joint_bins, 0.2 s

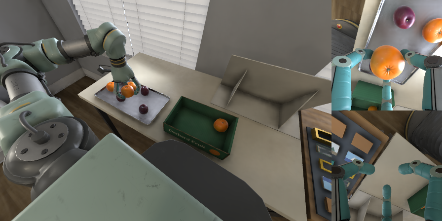R joints 122 67 -116 126 -111 104 103, 371 -330 148, 0 0 -100, -17 99 0, 48, tips 0 -32 132, 28 16 133, -27 16 133. L joints 86 87 -80 123 -126 117 57, 333 443 112, 0 0 -100, 50 87 0, 54, tips 0 37 146, 31 -18 146, -27 -15 146. Torso joints 256. Base. Head 36 52. Camera 85 45 525, 50 36 -79, 58 -81 0

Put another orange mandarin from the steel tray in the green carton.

129 128 127 128 128 127 128 87 128 128 128 128 128 128 128 128 128 149 108 107 139 145 120 192 70 128 128 128 128 128 128 128 128 128 128 128 128 128 128 128
